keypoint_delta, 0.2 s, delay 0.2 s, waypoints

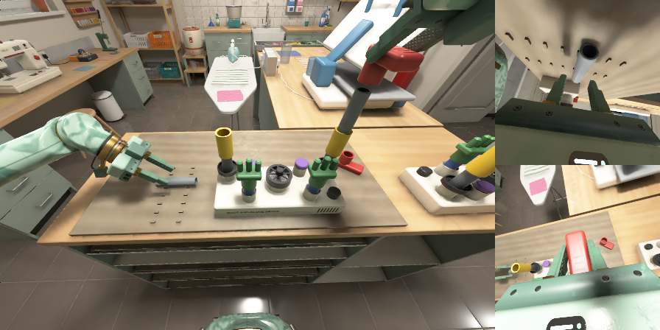R 217 62 296, -2 71 70, 100 0 3, 36. L -235 365 311, 70 71 2, -3 0 100, 42. Base. Camera 430, 0 72 69, 100 0 0

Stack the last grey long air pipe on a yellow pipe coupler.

R501521499504498502492498502 L500530504500500500500500500 B500499500
